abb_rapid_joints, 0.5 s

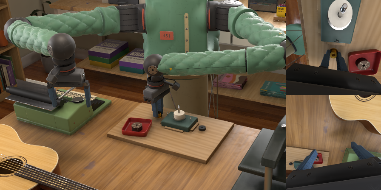R joints 103 49 -91 93 -81 99 -135, 834 -306 231, 0 0 -100, 0 -100 0, 110. L joints 93 27 -95 121 90 -86 154, 580 -48 47, 0 0 -100, 86 -51 0, 21. Torso joints 488. Camera 2103 184 949, -87 -16 -47, -15 99 -7
T_ROB_R: MoveAbsJ [103.3,48.6,-90.7,92.6,-81.2,98.6,-135.4], vmax, fine, tool0;
T_ROB_R: g_MoveTo 110.0;
T_ROB_L: MoveAbsJ [92.7,26.9,-94.8,121.2,89.7,-85.6,153.9], vmax, fine, tool0;
T_ROB_L: g_MoveTo 20.9;
Set_torso [488.4];

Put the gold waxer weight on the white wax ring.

T_ROB_L: MoveAbsJ [97.6,32.7,-90.7,121.2,96.7,-89.4,148.1], vmax, fine, tool0;
T_ROB_L: g_MoveTo 0.0;
